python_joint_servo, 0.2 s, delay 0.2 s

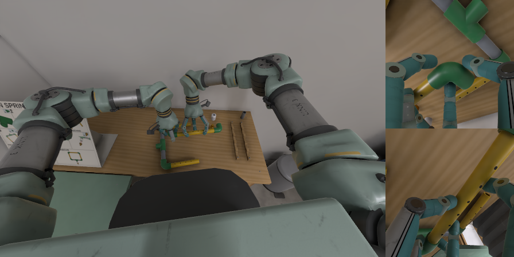R joints 93 12 -116 73 -92 95 26, 488 -67 74, -33 -4 -94, -94 1 33, 56, tips 0 3 140, 42 31 147, -41 33 146. L joints 83 22 -96 100 -126 96 124, 472 54 77, -2 -4 -100, 26 97 -4, 39, tips 0 28 146, 24 -14 146, -25 -14 146. Torso joints 377. Base. Head -7 53. Camera 101 -9 603, 60 -7 -80, -12 -99 0
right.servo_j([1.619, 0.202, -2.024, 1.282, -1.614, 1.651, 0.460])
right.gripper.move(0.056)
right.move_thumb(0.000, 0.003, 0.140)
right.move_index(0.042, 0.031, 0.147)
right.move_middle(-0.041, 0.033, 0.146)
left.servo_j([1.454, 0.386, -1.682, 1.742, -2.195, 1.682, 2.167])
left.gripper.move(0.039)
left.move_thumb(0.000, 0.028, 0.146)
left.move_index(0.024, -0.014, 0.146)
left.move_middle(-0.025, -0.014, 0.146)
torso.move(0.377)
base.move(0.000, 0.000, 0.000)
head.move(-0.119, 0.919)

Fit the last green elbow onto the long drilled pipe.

right.servo_j([1.620, 0.202, -2.024, 1.283, -1.614, 1.651, 0.460])
right.gripper.move(0.042)
right.move_thumb(0.000, 0.026, 0.120)
right.move_index(0.036, 0.008, 0.144)
right.move_middle(-0.036, 0.010, 0.143)
left.servo_j([1.518, 0.409, -1.659, 1.775, -2.152, 1.731, 2.147])
left.gripper.move(0.043)
left.move_thumb(0.000, 0.030, 0.146)
left.move_index(0.026, -0.014, 0.146)
left.move_middle(-0.026, -0.015, 0.146)
head.move(-0.121, 0.919)
